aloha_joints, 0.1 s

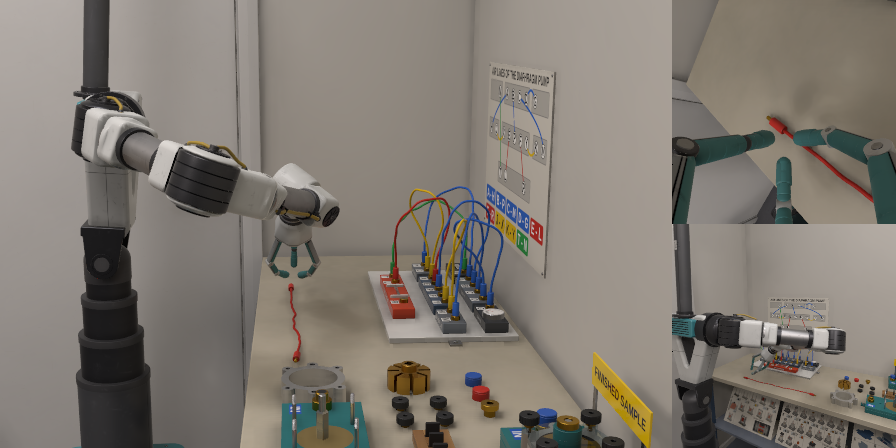R joints 84 61 -101 118 -75 41 -42, 410 -22 63, 2 66 -75, -7 -75 -66, 22, tips 0 -17 200, 15 9 199, -15 9 200. Torso joints 309. Base. Camera 350 -1933 583, 8 97 -21, 100 -8 0
[1.464, 1.068, -1.768, 2.068, -1.318, 0.719, -0.741, 0.12, 0.000, -0.017, 0.200, 0.015, 0.009, 0.199, -0.015, 0.009, 0.200, 0.309, 0.000, 0.000, 0.000]

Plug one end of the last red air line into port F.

[1.451, 1.069, -1.777, 2.070, -1.309, 0.698, -0.807, 0.12, 0.000, -0.018, 0.200, 0.014, 0.008, 0.199, -0.015, 0.008, 0.200, 0.309, 0.000, 0.000, 0.000]
